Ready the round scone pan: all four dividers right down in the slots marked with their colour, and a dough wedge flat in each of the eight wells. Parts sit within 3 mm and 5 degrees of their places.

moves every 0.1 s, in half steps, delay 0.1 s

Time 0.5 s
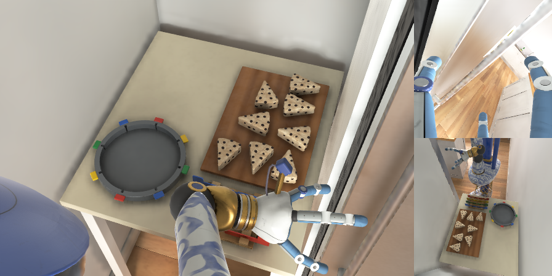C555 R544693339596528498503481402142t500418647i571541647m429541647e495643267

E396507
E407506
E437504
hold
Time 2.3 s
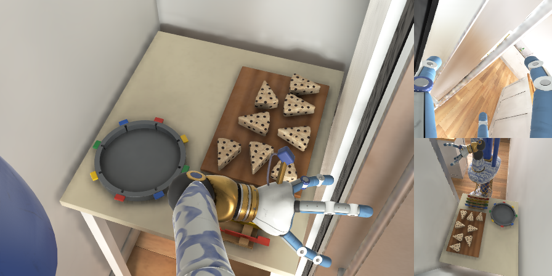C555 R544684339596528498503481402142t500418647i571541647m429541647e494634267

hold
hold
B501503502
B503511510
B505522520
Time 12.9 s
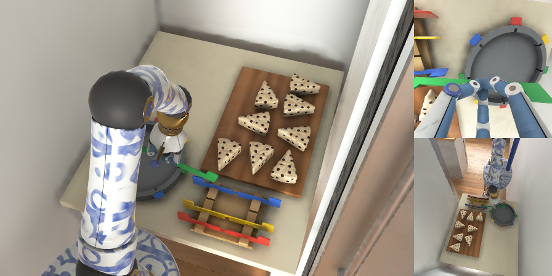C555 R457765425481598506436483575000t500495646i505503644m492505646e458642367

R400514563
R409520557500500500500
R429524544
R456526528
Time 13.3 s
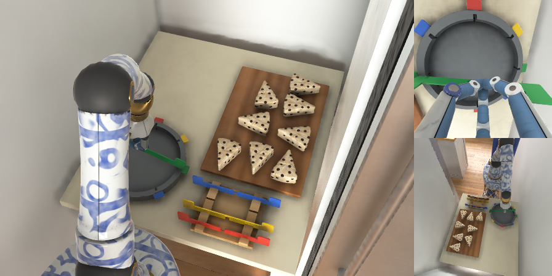C555 R436768437481598506436483575000t500495646i505502644m492505646e450646377

R480520513
hold
Rt500524484i474486478m531482474
Rt500520486i478488482m527484478
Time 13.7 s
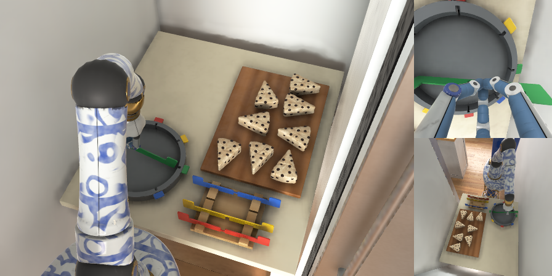C555 R431772440481598506436483575000t500495646i505502644m492505646e447650382

hold
hold
R500490500t500521486
R500478500
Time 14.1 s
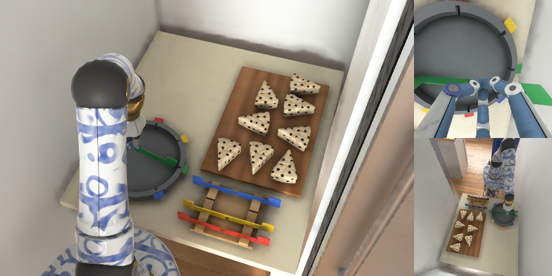C555 R432771440481598506436482575000t500494646i505502644m492505646e447649381

R502470499
R502470499499500498500
R500484500495500489500
R498498501491500479500
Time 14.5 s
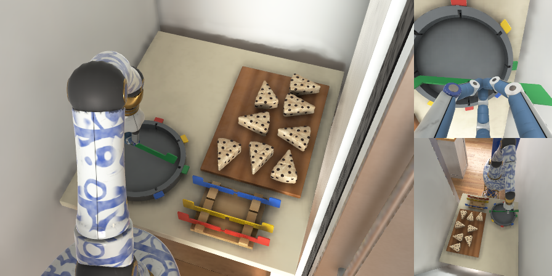C555 R432766440482598506436484575000t500494646i505502644m492505646e447647378

R498510501490502473500t500522485i476487480m529483476e441510512
R500516500491502472500t500525482i473485476m532481472
R499518498491502472500t500527480i471484473m534480468
R500520500492502474500m534480469
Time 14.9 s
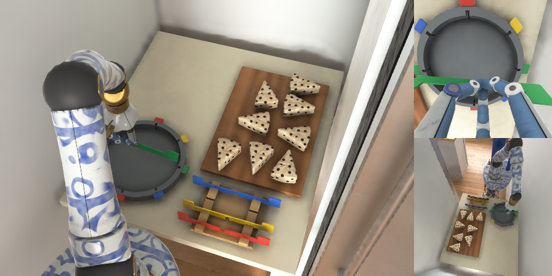C555 R432768440501600499435501576000t500495646i505502644m492505646e436649381

R500522500493500478500m534480468
R500520500495500484500t500523485i476487480m529483476
R502510499498500489500t500521486i478488482m527484478
R500502500
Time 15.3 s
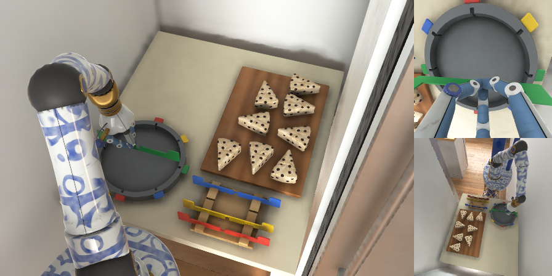C555 R433773440516599495437514576000t500494646i505502644m492505646e427654384

hold
hold
R497514499501502504500
R496526498502502506500
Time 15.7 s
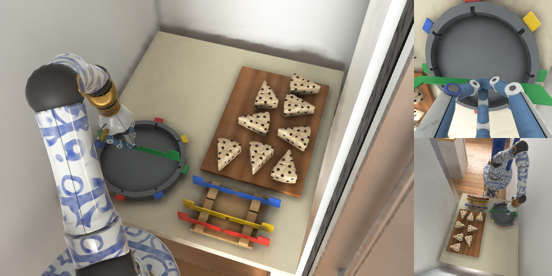C555 R432774440515599495437513576000t500494646i505502644m492505646e427655385

R499526498
R500520500
R500516500
R500514500
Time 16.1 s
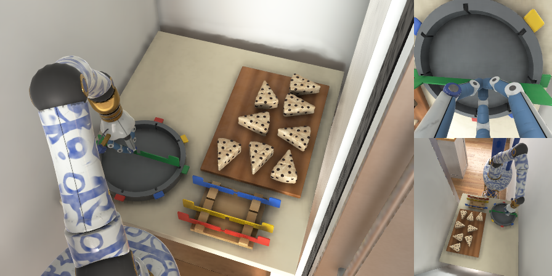C555 R432779439514599495437512577000t500494646i505502644m492505646e427656387

R502510499
R502508499
R502510499
R500514500499500498500
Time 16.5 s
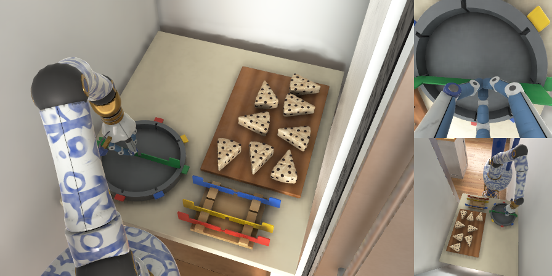C555 R432781439513599496437512577000t500494646i505502644m492505646e427658388

R498516501498500497500
R498516501499500496500
R500514500
R500512500
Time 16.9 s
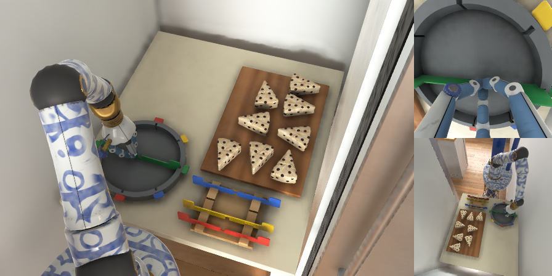C555 R432785440516599495437514577000t500494646i505502644m492505646e425660390

R500506500
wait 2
Rt500516490i483490487m522487485
Rt500506497i494497496m508495496
Rt500499500i501500500m499500500
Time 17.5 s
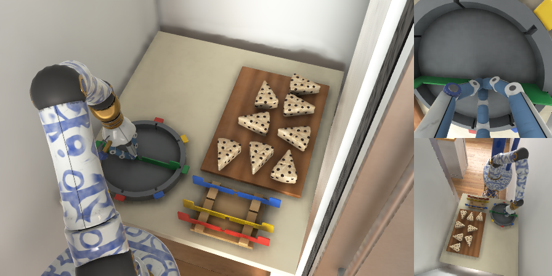C555 R432786440516599495437514577000t500494646i505502644m492505647e425661391

Rt500499500i501501500m499501500
Rt500498500i501501500m499501500
Rt500498499i501501499m499501499
Rt500495499i503502500m497502499
Rt500494500i504503501m497502499
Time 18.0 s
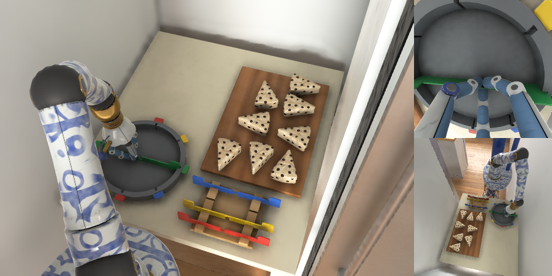C555 R432786440516599495437514577005t500490646i508504644m489507647e425661391

Ri505504502m498501500
Ri503503502
Ri501501501m501499500
R500498500
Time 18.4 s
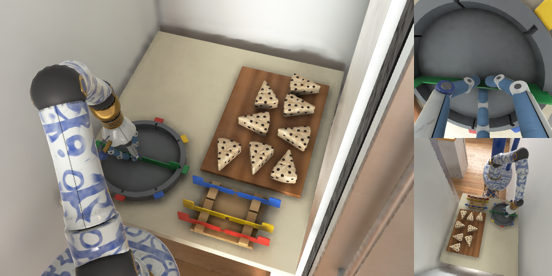C555 R432786440516599495437514577014t500485646i513507646m486508647e425661391

R500492500
R500480500
R502468496
R510452489
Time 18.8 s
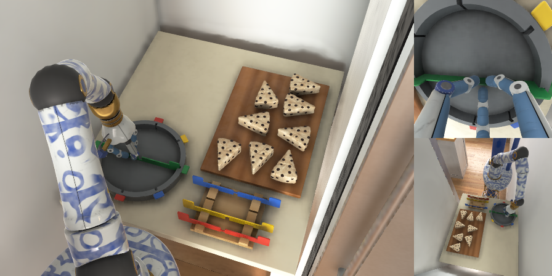C555 R432782439516599495437514577013t500485646i512507646m488507646e425659389

R522440479501500504500
R548442452501500509500
R571454430503500512500
R584466416504500514500
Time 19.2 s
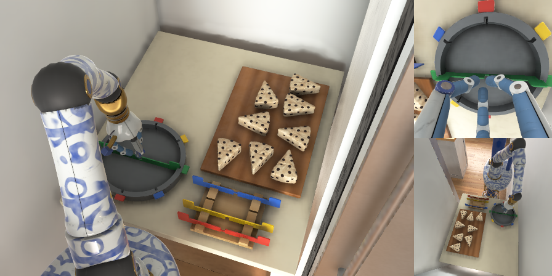C555 R439771432511599496437510577013t500485646i512507646m488507646e431650381

R586476413504498517500
R588482411504498517500
R588488411504500514500
R588494411504500514500
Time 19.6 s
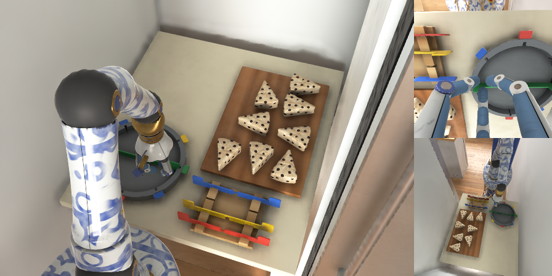C555 R459766414500600501435499576013t500485646i512507646m488507646e446640367

R588500411503498515500
R589506413504498517500
R587512414505500516500
R582522420504500514500e557510484
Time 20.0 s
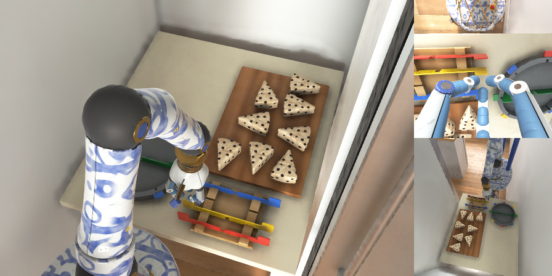C555 R478767395488599504436489576013t500485646i512507646m488507646e459636356

R571530430502498511500e558516498
R546532453502498506500
R522530476
R508518490500500500500
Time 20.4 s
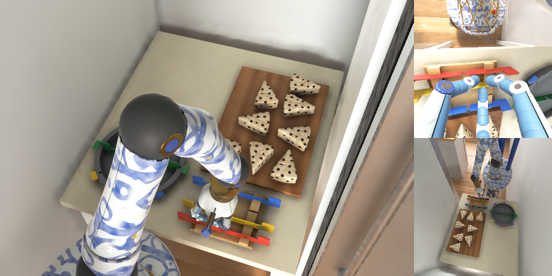C555 R490773382481598507436482575013t500485646i512507646m488507646e471639354

hold
hold
hold
Rt500499500i502501500m499501500
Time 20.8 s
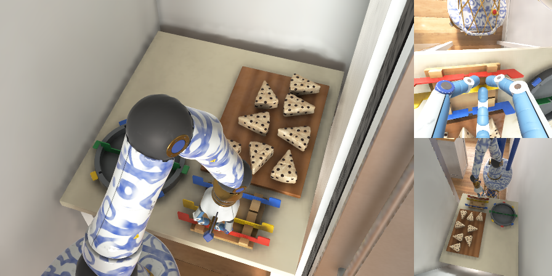C555 R491774382481598507436482575013t500485646i512507646m488507646e474641354

hold
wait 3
R501516502500498500500
R503532501
R503538501
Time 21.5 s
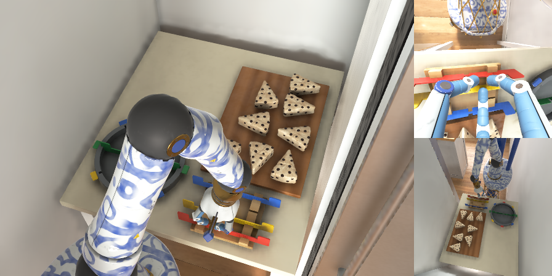C555 R491776382481598506436483575016t500484647i514508646m487508646e475641355

R501536502
R500530500
R500522500
hold
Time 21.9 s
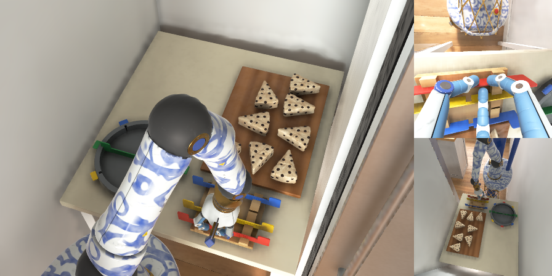C555 R491784382481598506436482574016t500484647i514508646m487508646e482647359

R500502500
hold
hold
Rt500505500i496498500m504498500
hold
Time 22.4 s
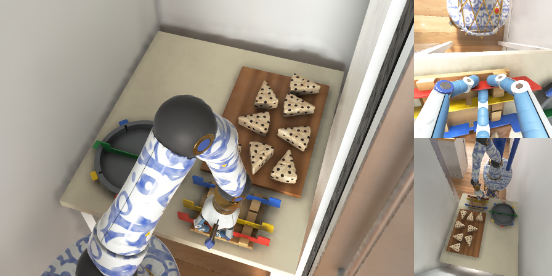C555 R491785382481598506436482574016t500484647i514508646m487508646e483647359

Rt500505500m504498500
Rt500505500i496498500m504497500
Rt500505500i496498500m504497500
Rt500500499i496498500m500499500
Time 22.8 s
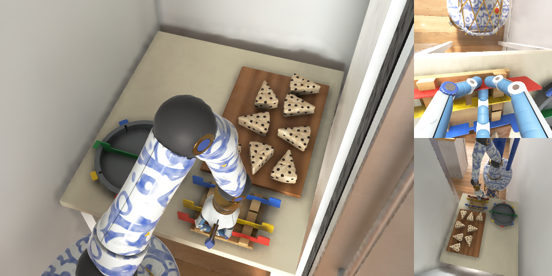C555 R491785382481598507436482574006t500490647i510506647m490506647e483647359

Rt500499499i495497500m499500499
Ri495497500
Rt500506497i493496495m510494495
Rt500517491i480489484m523487485
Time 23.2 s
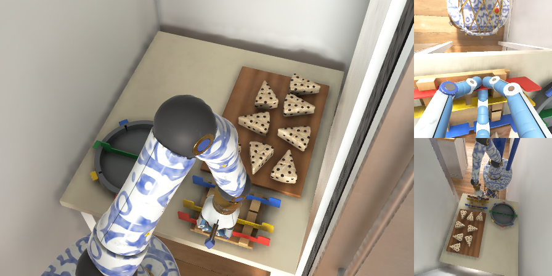C555 R491785382481598507436482574003t500490646i506503647m489506647e483647359

Rt500519490i479489482m525486483
Rt500519488i477488481m526485480
R500492500t500520487i475487479m528484478
R500476500t500520487
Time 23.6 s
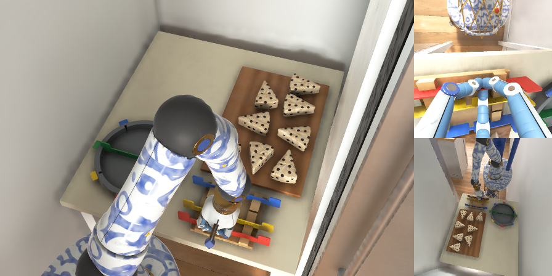C555 R491785382481598506436482574000t500493645i505502645m492505646e483647359

R500458500t500521487i474486478m529484477
R500444500t500521486i474486477m529483476
R488440510501490502500i473485476m530483475
R465446527499474503500t500524483i470484472m532481471
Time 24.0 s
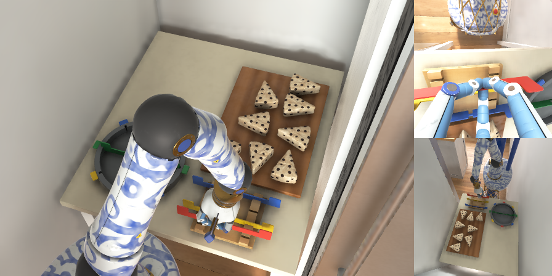C555 R491775382481598507435482574000t500493645i505502645m492505646e476642356

R444458546498458501500t500527481i468482468m535480467
R428472562500444500500t500527480i468482467
R422482568500438500500
R422488570501436502500m535479467
